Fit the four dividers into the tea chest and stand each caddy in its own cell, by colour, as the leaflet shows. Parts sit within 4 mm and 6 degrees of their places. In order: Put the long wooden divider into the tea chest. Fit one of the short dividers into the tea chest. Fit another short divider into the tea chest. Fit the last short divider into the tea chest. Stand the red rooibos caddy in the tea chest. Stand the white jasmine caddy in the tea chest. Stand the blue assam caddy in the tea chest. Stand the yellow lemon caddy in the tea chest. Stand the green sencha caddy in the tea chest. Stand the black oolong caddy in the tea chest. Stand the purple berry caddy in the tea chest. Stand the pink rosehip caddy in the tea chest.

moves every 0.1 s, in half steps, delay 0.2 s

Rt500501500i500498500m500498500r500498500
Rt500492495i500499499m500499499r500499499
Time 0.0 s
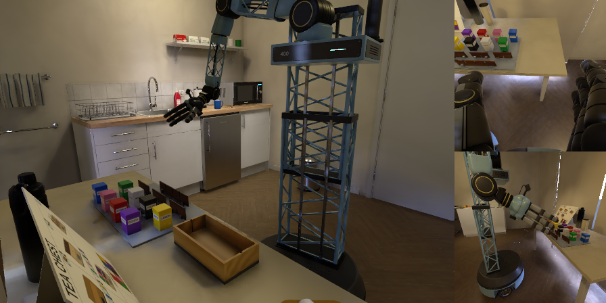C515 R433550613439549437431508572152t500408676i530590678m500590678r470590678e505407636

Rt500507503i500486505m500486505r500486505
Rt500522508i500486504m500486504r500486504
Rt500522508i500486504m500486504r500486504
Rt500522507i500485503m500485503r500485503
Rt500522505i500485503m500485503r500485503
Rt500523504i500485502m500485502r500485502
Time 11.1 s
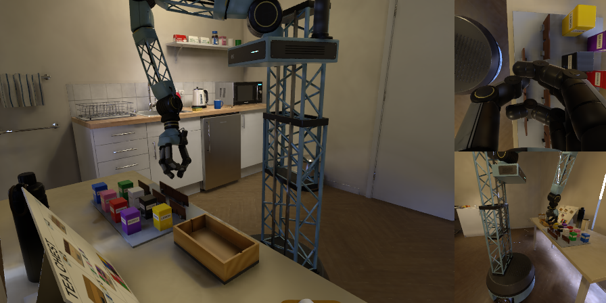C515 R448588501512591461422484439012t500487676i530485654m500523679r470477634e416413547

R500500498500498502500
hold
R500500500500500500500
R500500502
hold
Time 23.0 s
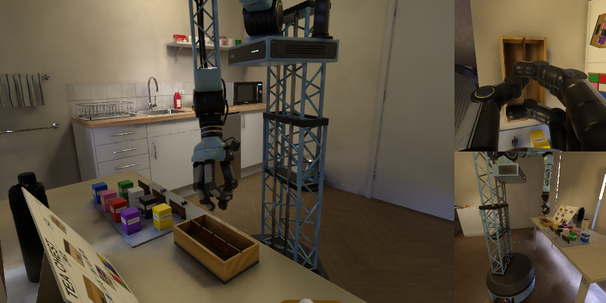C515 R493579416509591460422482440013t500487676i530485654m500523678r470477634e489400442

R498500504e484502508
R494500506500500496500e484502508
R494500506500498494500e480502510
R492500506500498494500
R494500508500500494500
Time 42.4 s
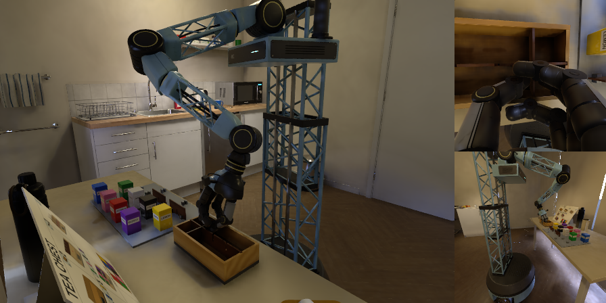C515 R486604433461591490440483578011t500489675i530485654m500523677r470477633e433476493

R464442544502472500500
R454460554502466498500
R448478562502462498500
R448490564500462498500e464434572
R448496566500462500500e468440574
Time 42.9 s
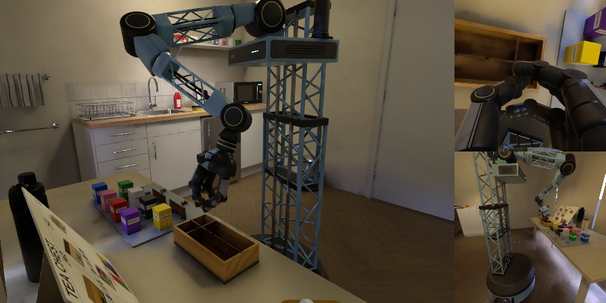C515 R480590440463591483427483566011t500488676i530485654m500522678r470477634e425460501

R446498566502462500500e470440578
R446498566502462500500e476436572
R446500566502462498500e482438572
R446500566500462498500e486438570
R446500566500462498500e490442570
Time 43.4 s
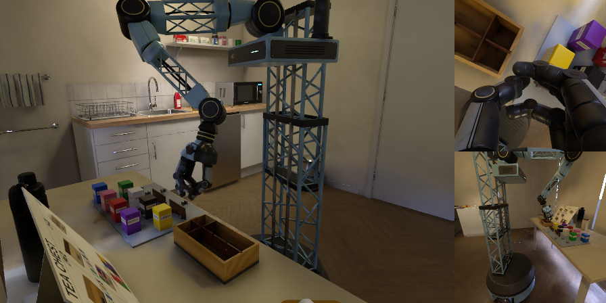C515 R466589457471592472409482537011t500488676i530485654m500522678r470477634e417444520

R446498566500462498500e492442572
R446498566502462498500e496444568
R444498564502462498500
R444500564500462500500
R446500564500462500500
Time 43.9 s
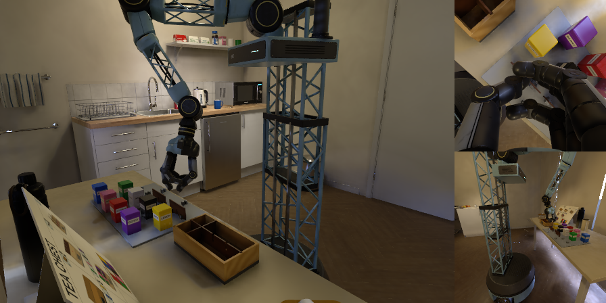C515 R452589474483592465402483503011t500488676i530485654m500522678r470477634e414429538

R446500564500462498500
R446498564502460498500
R446500564502460498500
R446502562500462498500
R446506562500464498500
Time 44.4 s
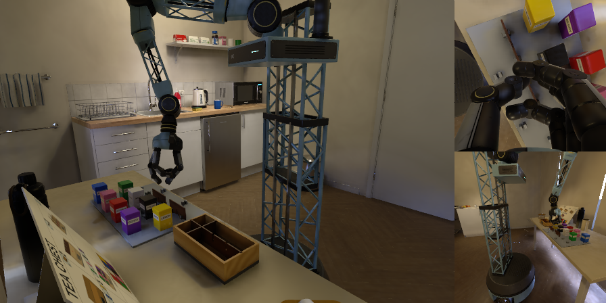C515 R439589490496592462407483469011t500488676i530485654m500522678r470477634e415419555

R452518556500468500500
R462530544502472500500
R480534524502484500500
R490528508500494500500
R500516502
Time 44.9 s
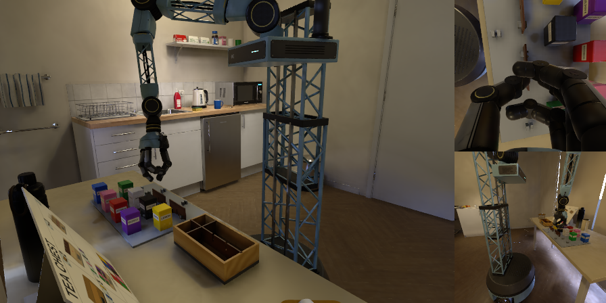C515 R426592505508593464421484441011t500488676i530485654m500522678r470477634e417420571

hold
hold
hold
R500516498
R500532500
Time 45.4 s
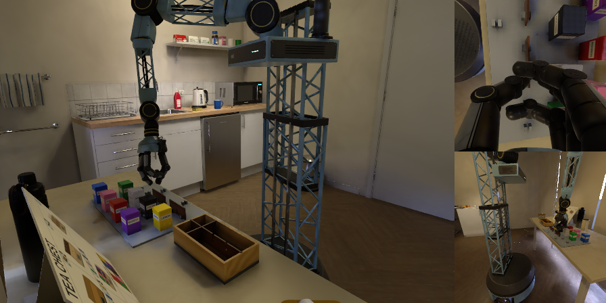C515 R425596507509593464422484439011t500488676i530485654m500522678r470477634e416424573

R502542500500500498500
R500542500
R502538500
R500528500
R500514500
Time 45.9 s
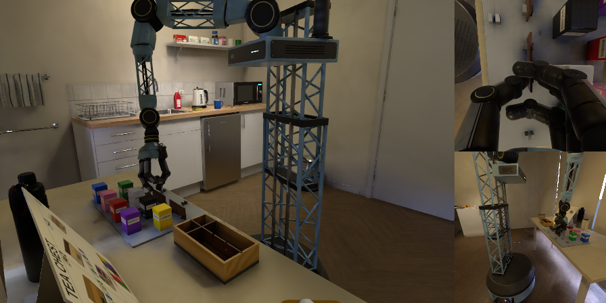C515 R425604507510593464422485439011t500488676i530485654m500522678r470477634e415431572

R500504500
hold
hold
Rt500506497m500489498
hold
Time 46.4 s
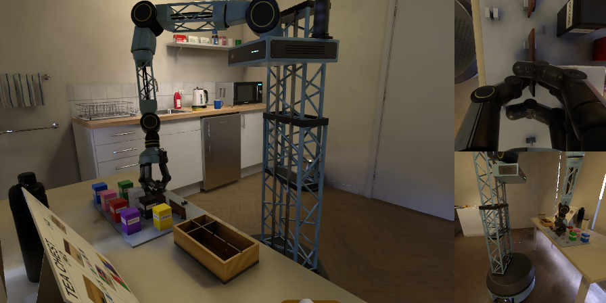C515 R425608506510593464422485439011t500488676i530485654m500522678r470477634e415435572

Rm500490498
Rt500504498m500489496
Rt500506497m500488495
Rt500508496
Rt500509495
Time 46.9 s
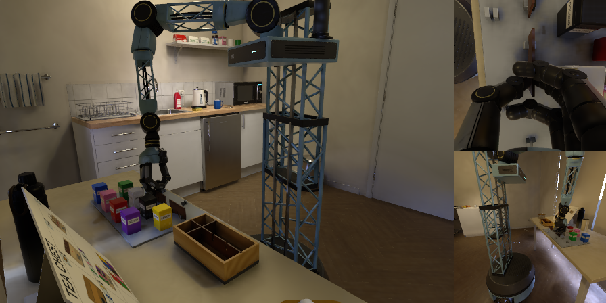C515 R425608507510593464422485439000t500491674i530485654m500514677r470477634e415435572

Rt500510495
Rt500511495
hold
hold
R500484500
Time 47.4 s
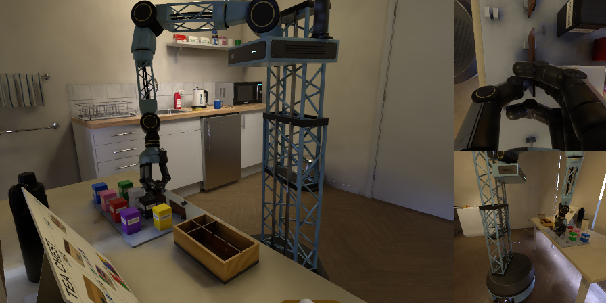C515 R425608507510593464422485439000t500493673i530485654m500514677r470477634e415435572

R500462500
R502434498
R510416492500502500500
R524412472500512500500
R542426454500522500500
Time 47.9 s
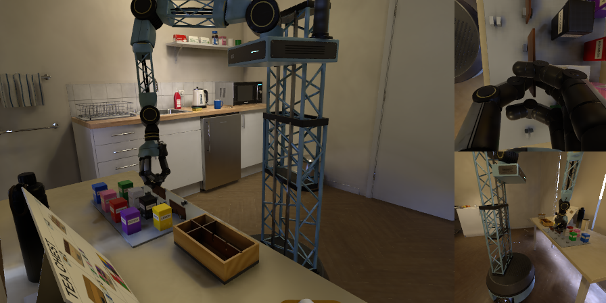C515 R425598506510593464422484439000t500493673i530485654m500515677r470477634e416428572

R556452438498530500500
R562474434498536498500
R564490432498540498500
R564498432498540500500
R566502430498538502500
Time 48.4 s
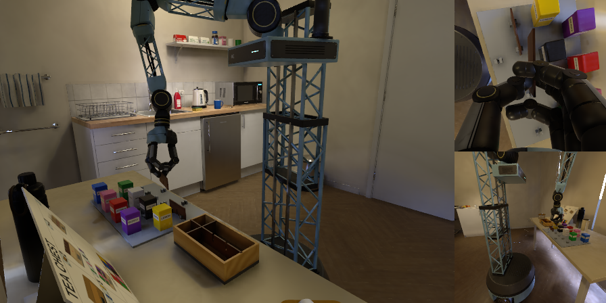C515 R438584493501592462410484460000t500493673i530485654m500515677r470477634e416413560

R564500432498538502500e494542432
R564500432498538502500e494546434
R564500430498538500500e498554432
R566502430498538500500e500558428
R564502430500540502500e502566428
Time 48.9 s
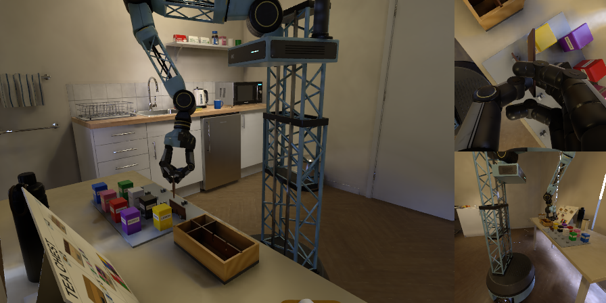C515 R454584475487592462402483494000t500493673i530485654m500515677r470477634e415421541

R564500430500540502500e508568422
R564500430498538502500e512574422
R564500428498538502500
R564500428498538502500
R564502428498538502500
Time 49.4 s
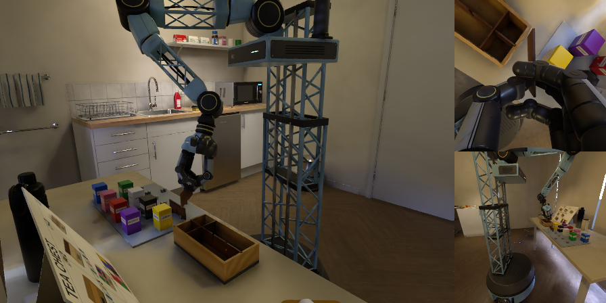C515 R470584457474591468406483529000t500493673i530485654m500515677r470477634e416438522

R564502428498540502500
R564500430498540502500e538574422
R562500430498538502500e544576426
R562504430498538502500
R558510432498536502500
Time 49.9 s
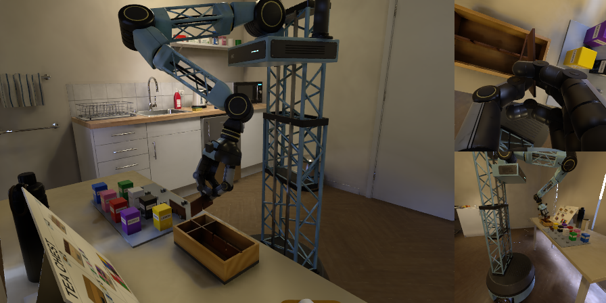C515 R487584439464591478422483560000t500493673i530485654m500515677r470477634e424456501

R548522446498528500500
R532528464498518500500
R516524482498508500500
R506516494
R500510498498500500500
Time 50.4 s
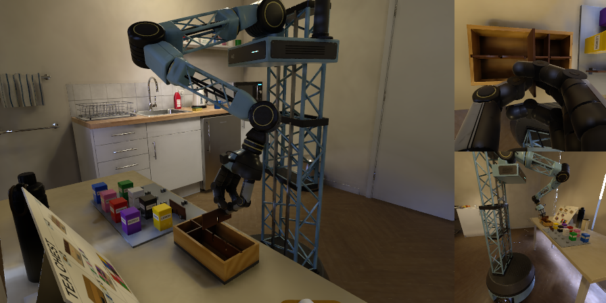C515 R499589425459591487440484578000t500493673i530485654m500515677r470477634e436472485

hold
hold
R500500502
hold
hold
hold
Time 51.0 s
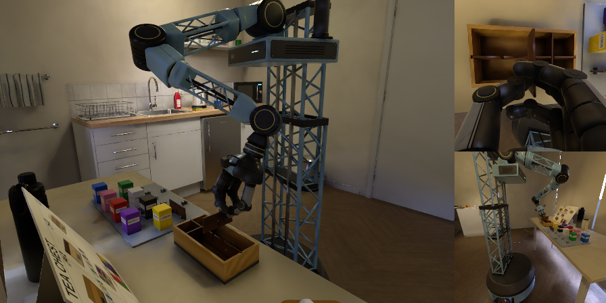C515 R499591425459590487440485578000t500493673i530485654m500515677r470477634e437474484

R498500496500500502500
R494502494
R492504492502502502500
R490504494502502504500
R492504494
R492504494
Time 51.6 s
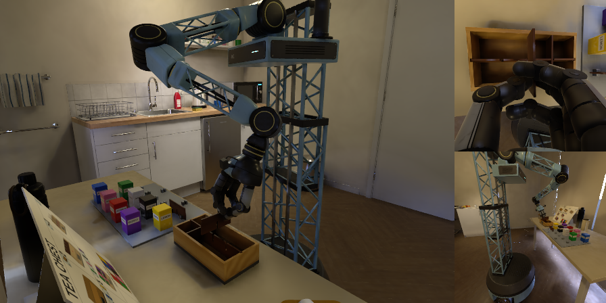C515 R498591424458590488441483579000t500493673i530485654m500515677r470477634e438474483

R492506494500502502500
R492508494
R498508496
R500508498
R500508502
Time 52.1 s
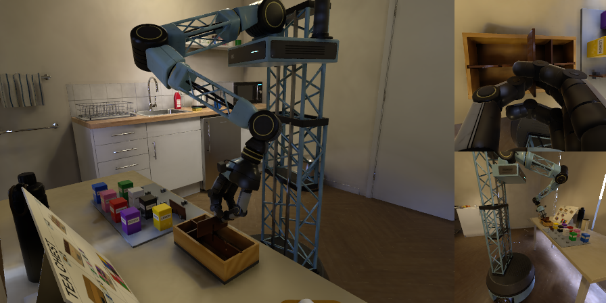C515 R496593422456589488442482579000t500493673i530485654m500515677r470477634e439474482

R500508502
R502506502
R504504502
R502504502502500500500e500508504
R500508502502500498500
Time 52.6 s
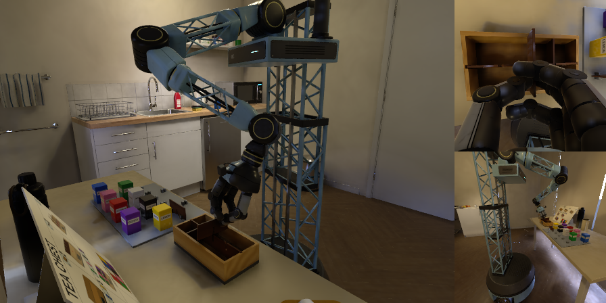C515 R496595422456589488442482579000t500493673i530485654m500515677r470477634e440476482

R498510500502500498500
R498510500502500496500
R498510498504500496500
R498510498
R500512498502500498500
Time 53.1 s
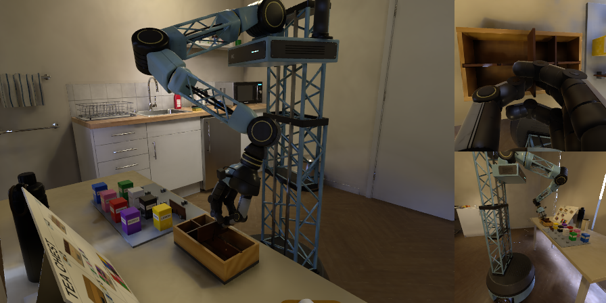C515 R496597423458590490441481579000t500493673i530485654m500515677r470477634e440477483

R500512500502500498500
R498510500502500498500
R498510500
R498512500500500498500
R500512500
